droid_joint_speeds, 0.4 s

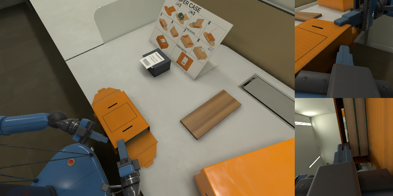R joints 22 -3 96 91 -97 2, 447 -124 806, 25 97 1, 1 0 -100, 2. L joints -28 -22 116 58 -30 -78, 399 -63 775, 58 -79 -21, -81 -51 -30, 0. Torso joints 527. Base. Camera 456 -336 1416, 27 46 -85, 83 -55 -3

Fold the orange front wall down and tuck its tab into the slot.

[0.00, 0.00, 0.01, 0.01, 0.00, 0.02, 0.85, 0.10, -0.26, 0.36, -0.37, -0.16, 0.56, 0.84, 0.000, 0.000, 0.000, 0.000]
